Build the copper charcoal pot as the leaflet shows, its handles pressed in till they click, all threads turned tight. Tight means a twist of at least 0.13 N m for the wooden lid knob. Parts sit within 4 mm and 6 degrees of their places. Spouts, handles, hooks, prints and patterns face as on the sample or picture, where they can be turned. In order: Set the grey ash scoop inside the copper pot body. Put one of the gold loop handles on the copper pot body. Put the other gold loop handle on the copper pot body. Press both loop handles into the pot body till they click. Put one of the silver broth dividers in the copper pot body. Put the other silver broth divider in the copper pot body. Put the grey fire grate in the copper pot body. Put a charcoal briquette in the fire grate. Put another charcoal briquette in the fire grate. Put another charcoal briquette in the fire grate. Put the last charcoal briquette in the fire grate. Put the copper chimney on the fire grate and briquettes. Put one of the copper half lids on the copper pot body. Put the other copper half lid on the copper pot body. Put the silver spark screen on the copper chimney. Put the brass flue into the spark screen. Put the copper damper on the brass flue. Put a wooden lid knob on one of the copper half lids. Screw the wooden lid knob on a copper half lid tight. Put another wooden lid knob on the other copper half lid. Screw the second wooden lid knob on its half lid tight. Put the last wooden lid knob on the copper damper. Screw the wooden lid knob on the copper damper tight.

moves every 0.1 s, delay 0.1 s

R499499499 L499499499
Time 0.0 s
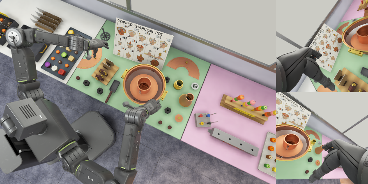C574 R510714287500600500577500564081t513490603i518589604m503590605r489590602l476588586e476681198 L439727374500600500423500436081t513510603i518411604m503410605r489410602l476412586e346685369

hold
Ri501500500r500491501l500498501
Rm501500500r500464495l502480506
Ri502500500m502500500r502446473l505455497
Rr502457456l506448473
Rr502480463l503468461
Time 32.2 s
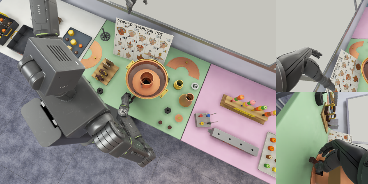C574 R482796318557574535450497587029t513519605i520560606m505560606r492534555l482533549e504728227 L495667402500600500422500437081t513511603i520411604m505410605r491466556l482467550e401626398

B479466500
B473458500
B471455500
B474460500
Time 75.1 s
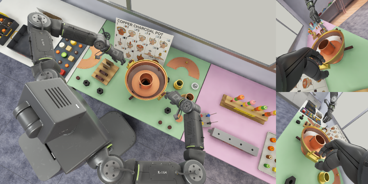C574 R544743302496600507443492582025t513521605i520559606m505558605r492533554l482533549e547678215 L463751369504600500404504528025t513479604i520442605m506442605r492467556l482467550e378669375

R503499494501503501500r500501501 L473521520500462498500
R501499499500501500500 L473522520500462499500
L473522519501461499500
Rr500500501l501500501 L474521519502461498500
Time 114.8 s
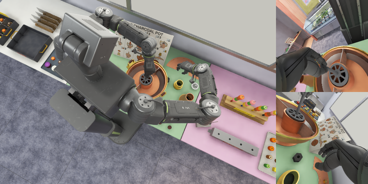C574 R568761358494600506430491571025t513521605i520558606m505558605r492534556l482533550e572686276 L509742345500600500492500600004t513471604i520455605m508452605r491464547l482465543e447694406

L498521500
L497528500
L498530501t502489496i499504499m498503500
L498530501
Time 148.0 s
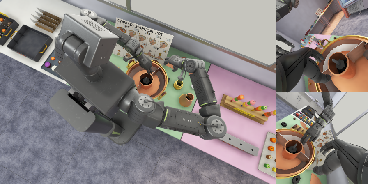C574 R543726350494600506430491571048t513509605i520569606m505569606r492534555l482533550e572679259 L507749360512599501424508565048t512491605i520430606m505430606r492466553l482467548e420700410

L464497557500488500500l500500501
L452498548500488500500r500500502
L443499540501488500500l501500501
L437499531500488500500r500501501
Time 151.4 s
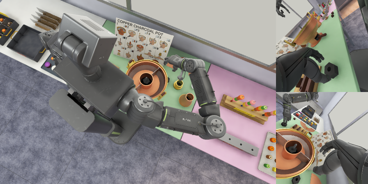C574 R542726350494600506430491571048t513509605i520569606m505569606r492534555l482533550e572679259 L422795333508599510401509490049t512491605i520430606m505430606r492467555l482468550e370709383

L501516500i500497500m500497500
L501517500
L501516501
L500515501
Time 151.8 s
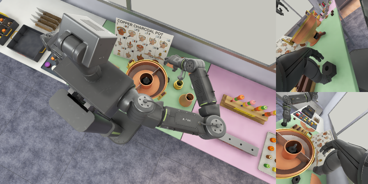C574 R542726350494600506430491571048t513509605i520569606m505569606r492534555l482533550e572679259 L422799333508599510401509489054t512494605i520427606m505427606r492467555l482468550e371711382

Le506506500
L499505500
hold
hold
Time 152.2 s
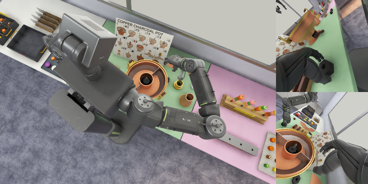C574 R542726350494600506430491571048t513509605i520569606m505569606r492534555l482533550e572679259 L422803334508599510401509489055t512494605i520427606m505427605r492467555l482468550e373713381

hold
hold
L500500499
hold
hold
L500500499
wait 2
Lt500495500i500504500m500505500
hold
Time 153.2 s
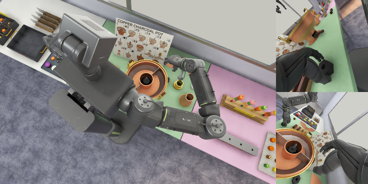C574 R542726350494600506430491571048t513509605i520569606m505569606r492534555l482533550e572679259 L423803334508599510401509489053t512493605i520427606m505428606r492467555l482468550e373714381

Lm500505500
Lt500496500i500504500m500505500
Lt500496500i500504500m500505500
Lt500496500i500505500m500505500
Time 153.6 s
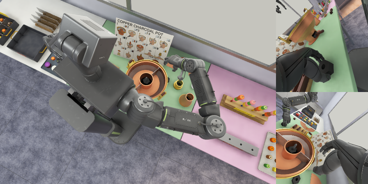C574 R542726350494600506430491571048t513509605i520569606m505569606r492534555l482533550e572679259 L423803334508599510401509489043t512488605i520432606m505434606r492467555l482468550e373714381

Lt500501500i500505500m500501500
Li500506500
Lt500496499i500501499m500503499
Lt501488498i500502499m500505498r500499498l500499499
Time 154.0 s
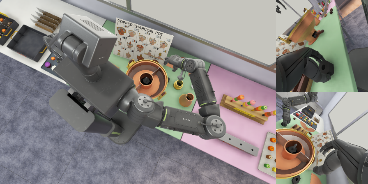C574 R543726350494600506430491571048t513509605i520569606m505569606r492534555l482533550e572679259 L423803334508599510401509489041t512490605i520437606m505436606r492467555l482468550e373714381

Lt502482497i500505499m500508498r500500497l501500498
Li499507499
L500495499i499508499m500509498r500500498l501500498
L500485499t501485498r500500498l500500498
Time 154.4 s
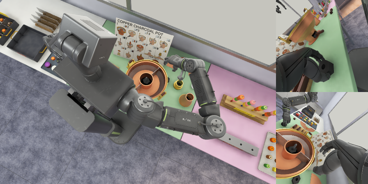C574 R542726350494600506430491571048t513509605i520569606m505569606r492534555l482533550e572679259 L423803334508599510401509489038t513487604i520436605m505436605r492467553l483467548e373714381

L501472504500501501500r500500498
L504460514501504501500r500500498l500500498
L509453526500507500500
L513451538500510499500t500484497r500500498l500499498
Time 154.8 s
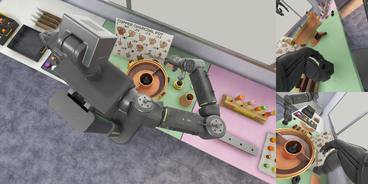C574 R542726350494600506430491571048t513509605i520569606m505569606r492534555l482533550e572679259 L424792337507599510401508492038t513487604i520436605m505436605r492467550l482467545e369705386

L517452547500511499500
L519453552500512499500
L520454554500512500500r500499499l500499499
L520454554500512500500
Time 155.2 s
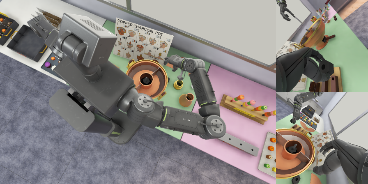C574 R542726350494600506430491571048t513509605i520569606m505569606r492534555l482533550e572679259 L429778351508599508400508504038t512487604i520436605m505436605r492467549l482466544e365691392

L520456550500512500500
L521459546500511499500
L522463542500510499500r500499499l500499499
L525466538500509498500
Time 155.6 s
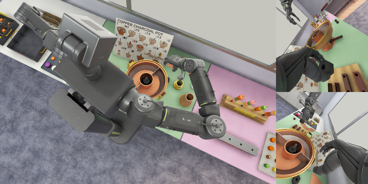C574 R542726350494600506430491571048t513509605i520569606m505569606r492534555l482533550e572679259 L436763370509599507402507518038t512487604i520436605m505436605r492466548l482465543e359671393

L528468534500509498500
L532469532500509499500
L540470529500510499500r499499499
L550470525500511499500
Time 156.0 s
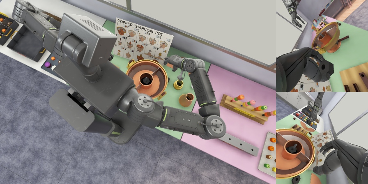C574 R542726350494600506430491571048t513509605i520569606m505569606r492534555l482533550e572679259 L446753381510599507404508528038t512487604i520436605m505436605r492465547l482464543e360669394

L560474517500512499500
L566479508500513500500e547531534
L569486498500513500500e559533536
L570492490500512500500
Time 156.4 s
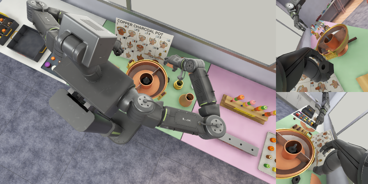C574 R542726350494600506430492571048t513509605i520569606m505569606r492534555l482533550e572679259 L467746386511599504409508542038t512487604i520436605m505436605r491464547l482464543e373679404

L570496483500512500500
L569498477500512500500
L566499470500512499500
L562500463500512499500
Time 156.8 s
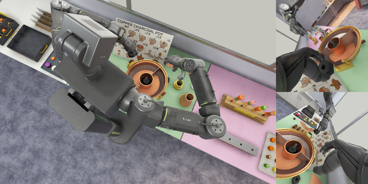C574 R542726350494600506430492571048t513509605i520569606m505569606r492534555l482533550e572679259 L490745380511599503416508554038t512487604i520436605m505436605r491464547l482464543e397689412

L553501454500512499500
L543502445500512499500e565519497
L530503437500512499500
L518505435500511499500
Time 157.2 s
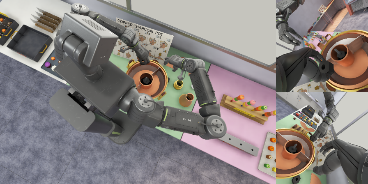C574 R543726350494600506430491571048t513509605i520569606m505569606r492534555l482533550e572679259 L506746364512599501424508565038t512487604i520436605m505436605r491464547l482464543e419696412

L509509441500509499500
L505512453500507499500
L502516470
L500517484
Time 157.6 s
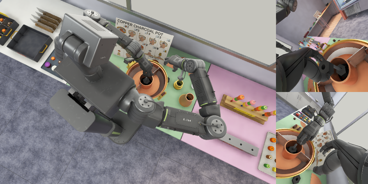C574 R543726350494600506430491571048t513509605i520569606m505569606r492534555l482533550e572679259 L509749348512599500430508571038t512487604i520436605m505436605r491464547l482464543e428701409

L499512494500501500500
hold
hold
hold
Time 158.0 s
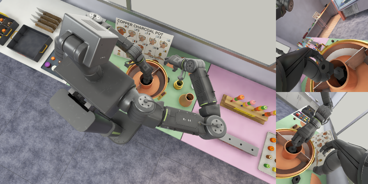C574 R543726350494600506430491571048t513509605i520569606m505569606r492534555l482533550e572679259 L510753345512599500431508572038t512487604i520436605m505436605r491464547l482464543e430704406

hold
hold
hold
L498499501
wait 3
L498501498
L498504497501501500500
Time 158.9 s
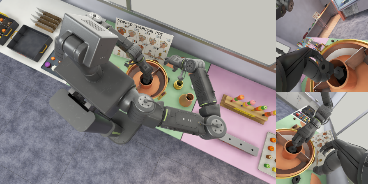C574 R543726350494600506430491571048t513509605i520569606m505569606r492534555l482533550e572679259 L510753346512599500431508572038t512487604i520436605m505436605r491464547l482464543e430704407

L499508497
L499511498
L499513499500500500500
L498515500
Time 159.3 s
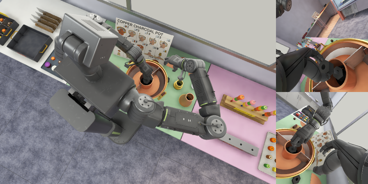C574 R543726350494600506430491571048t513509605i520569606m505569606r492534555l482533550e572679259 L510755345512599501432508573038t512487604i520436605m505436605r491464547l482464543e430705406

L498520500
L498525500
L499527500t502484497
L499525499
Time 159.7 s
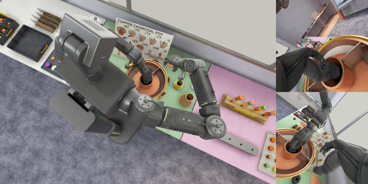C574 R543726350494600506430491571048t513509605i520569606m505569606r492534555l482533550e572679259 L510762345512599501432508573038t512487604i520436605m505436605r491464547l482464543e429709404

L499520500
L498515499
L498509500
hold
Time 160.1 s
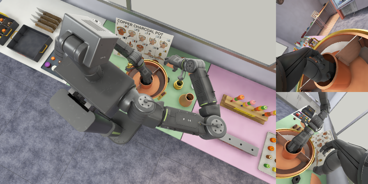C574 R543726350494600506430491571048t513509605i520569606m505569606r492534555l482533550e572679259 L510769345512599501432508573038t513487604i520436605m505436605r491464547l482464543e429710402

hold
hold
R508499506499502501500t500497500i500503500m500503500 Lt500488498i500505499m499506498
R518502512498503501500t500496500i500504500m500504500 L499499499500501500500t500496500i500502500m500502500
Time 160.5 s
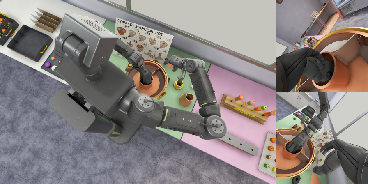C574 R543726350494600506430491571048t513509605i520569606m505569606r492534555l482533550e572679259 L510770345512599501432508573038t513487604i520436605m505436605r491464547l482464543e429711402

R527515519497507503500 Lt500501500i500499500m500499500
R530532521496509504500 L499497500500500500500t500501500i500499500
R525551517496511506500e498519519 L499489500t500501500i500498500m500498500
R518563511496512506500 L499480500t500502500i500497500m500498500
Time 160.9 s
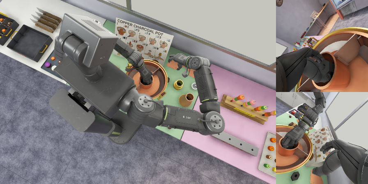C574 R552734356489599502437491577055t512506605i520573606m506573606r492534555l482533550e572683265 L510769345512599501432508573042t513489604i520435605m505435605r491464547l482464543e429711402

R510570505496513506500 L499470500t500503500i500497500m500497500
R506573501496513506500 L498464500t500502500i500497500m500497500r500500501l500501501
R503574500496513506500 L498458502r500502505l501502503
R502574499496513506500 L497456508t500499500r500501504l501502505
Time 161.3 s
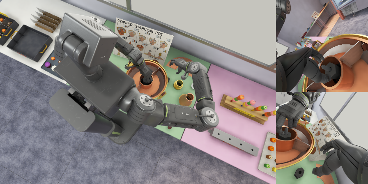C574 R555757358481598499450491586055t512506605i520573606m506573606r492534555l482533550e569693270 L510758345512599501432508573048t513492605i520431605m505432605r491465548l482465544e429707405

R501574500496513506500e484536518 L496459526m500499500r500501506l500501503
R501573499497513506500e481537519 L494465544
R499568500497512506500e479536520 L493471558r500501504l500500501
R497560499498510505500e478534519 L492476561r500500502
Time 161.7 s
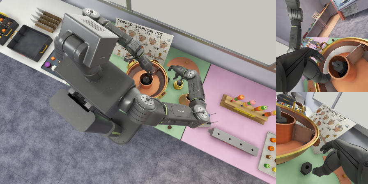C574 R556778358474597498461491592055t512506605i520573606m506573606r492534555l482533550e565702274 L509747354512599501432508573047t513491605i520431605m505431605r491466554l481467547e427700409

R495547499498508503500 L493481554l500500501
R494534499499505502500 L495486542l500500501
R495520499 L497491525l500500501
L498495512l501500501
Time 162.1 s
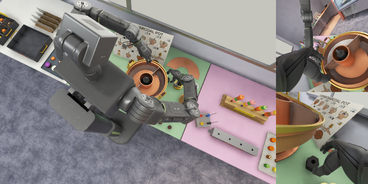C574 R555794358469595499470492595055t512506605i520573606m506573606r492534555l482533550e559711279 L507741371512599500432508573047t513491605i520431605m505431605r491466555l481467548e419691414

Ll501500501
hold
Ll500500501
L499500499
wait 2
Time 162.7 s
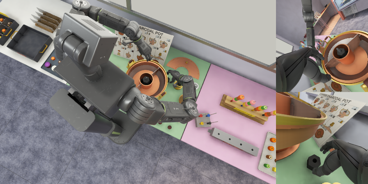C574 R554795357469595499470491595055t512506605i520573606m506573606r492534555l482533550e558713280 L506740373512599501432508573047t513491605i520431605m505431605r491466555l482467550e417690415

L499501499
hold
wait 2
L500499499
hold
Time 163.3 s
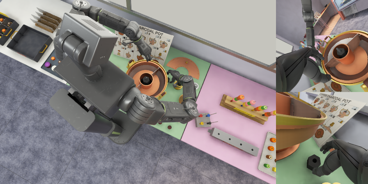C574 R554795357469595499470491595055t512506605i520573606m506573606r492534555l482533550e558713280 L507741373512599501432508573047t513491605i520431605m505431605r491466555l482467550e417690415

hold
R498505499
R496511499
R494516499
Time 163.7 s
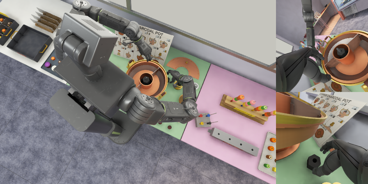C574 R554796357469595499470491595055t512506605i520573606m506573606r492534555l482533550e558713280 L507741373512599501432508573047t513491605i520431605m505431605r491466555l482467550e418690415

R493517499
R493516499
R494514499
R495510499
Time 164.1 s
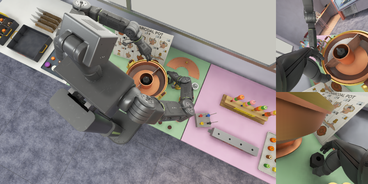C574 R552802357469595499470491595055t512506605i520573606m506573606r492534555l482533550e554717283 L507741373512599501432508573047t513491605i520431605m505431605r491466555l482467550e418690415

hold
hold
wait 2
Rt500505500i500496500m500495500
hold
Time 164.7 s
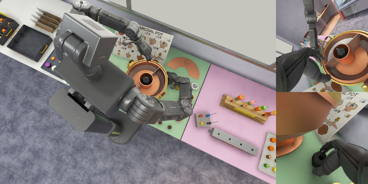C574 R552804357469595499470491595055t512506605i520573606m506573606r492534555l482533550e553718283 L507741373512599501432508573047t513491605i520431605m505431605r491466555l482467550e418690415

Rt500505500i500496500m500495500
Rt500505500i500495500m500494500
Rt500504500m500494500
Rt500504500i500495500m500494500
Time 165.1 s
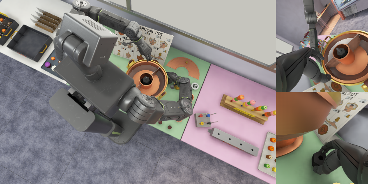C574 R552804357469595499470491595042t513512605i520567606m505566606r492534555l482533550e553718283 L507741373512599501432508573047t513491605i520431605m505431605r491466555l482467550e418690415

Rt500499500i500495500m500499499
Ri500494500
Rt500506500i499498500m500496499
Rt501514498i499497499m500493498r500500498l501500498
Rt501519497i499495499m500492498
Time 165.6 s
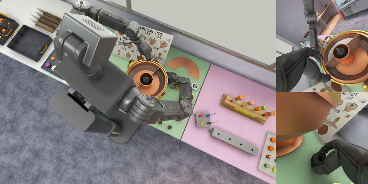C574 R552804357469595499470492595040t513511605i520564606m506563605r492534555l482533550e553718283 L507741373512599501432508573047t513491605i520431605m505431605r491466555l482467550e418690415

Rt501517497i499494499r500500497
R499496500i499492499m499491498l501500498
R500492500r500500498
R500487500r500500498l500500498
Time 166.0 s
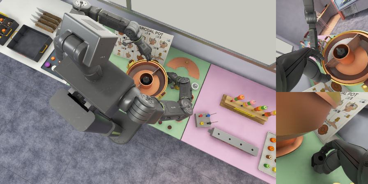C574 R552803357469595499470492595038t513513604i519564606m505563605r492534552l483533547e553717283 L507741373512599501432508573047t513491605i520431605m505431605r491466555l482467550e418690415

R500485499
R499487499r500500498l500500498
R499491499
Rr500500498l500501498
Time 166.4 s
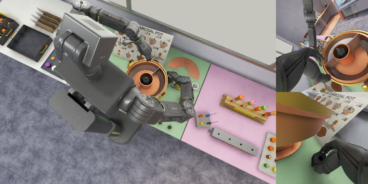C574 R552799357470595499470492595038t513513604i519564606m505563605r492534550l482533545e555716281 L507741373512599501432508573047t513491605i520431605m505431605r491466555l482467550e418690415

hold
hold
Rt500516497r500501499l500501499
R498499501 B499499500
R497499503 B498497500
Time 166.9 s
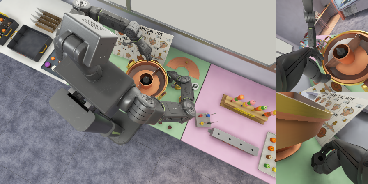C574 R552799357469595499470492595038t513513604i519564606m505563605r492534549l482534544e556715280 L507741373512599501432508573047t513491605i520431605m505431605r491466555l482467550e418690415

R496499505 B497494501
R496499507i500493499r500501499l500501499 B496492501
R495499510 B495490501
R494499512501501499500 B494489500
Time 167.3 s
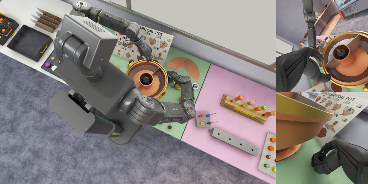C574 R552799357469595499470492595038t512512604i519564606m505563605r492535548l482535543e556715280 L507741371512599501432508573047t513491605i520431605m505431605r491466555l482467550e418690413

R493499514 B494487501
R492499516e497500516 B493486501
R492499517e497500518 B493485502
R492499516 L499500499 B492486501
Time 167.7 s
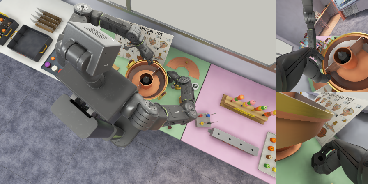C574 R552799357470595500470491595038t512512604i520564606m505563605r492535547l482535542e558716278 L510741366512599501432508573047t513491605i520431605m505431605r491466555l482467550e420690407

R492499516 B493486501
R492499515 B493487501
R492499515 B494488501
R494499513 B494490501
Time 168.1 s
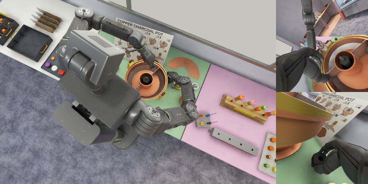C574 R552799357470595500470491595038t512512604i520564606m505563605r492535547l482535542e559716278 L512741360512599501431508572047t513491605i520431605m505431605r491466555l482467550e423690401

R494499511 B496492501
R496499508 B497494501
R497499505 B498496500
hold
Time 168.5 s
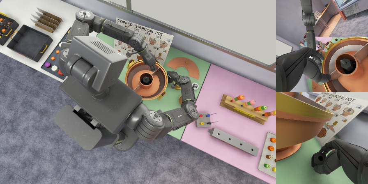C574 R552799357470595499470491595038t512512604i520564606m505563605r492535547l482535542e559717278 L513741356512599501431508572047t513491605i520431605m505431605r491466555l482467550e424690397

R498499501
hold
hold
hold
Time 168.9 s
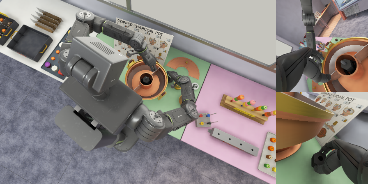C574 R551799358470595499470491595038t512512604i520564606m505563605r492535547l482535542e559717278 L514741356512599501431508572047t513491605i520431605m505431605r491466555l482467550e424690397

hold
R504489499500499500500 L499498507
R509477500500498501500 L499498518
R516459503500496501500 L497498533
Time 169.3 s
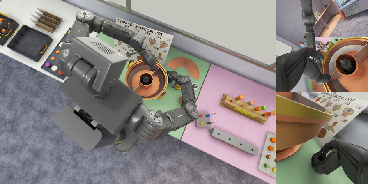C574 R552797358470595499470491595038t512512604i520564606m505563605r492535547l482535542e559716278 L513741357512599501431508572047t513491605i520431605m505431605r491466555l482467550e424690397

R521447505500493500500 L495499545
R524437506500492500500 L494499553
R522433506499491500500e524466501 L493499555
R514431504499490500500e523465499 L494499547
